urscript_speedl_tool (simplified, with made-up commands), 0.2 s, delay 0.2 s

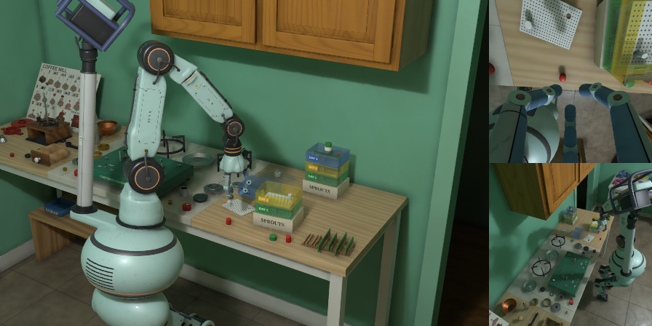R -34 991 1971, 3 100 -2, 54 -3 -84, 30, tips 0 -23 146, 20 11 147, -20 11 146. Base. Camera 1116, 0 41 91, 100 0 0

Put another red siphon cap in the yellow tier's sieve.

speedl(in_tool([-0.013, -0.008, 0.118, 0.01, -0.01, -0.11]), a=5)
rq_move(201)
set_thumb([0.000, 0.000, 0.000])
set_index([0.000, 0.000, 0.000])
set_middle([0.000, 0.000, 0.000])
set_base([0.000, 0.000, 0.00])
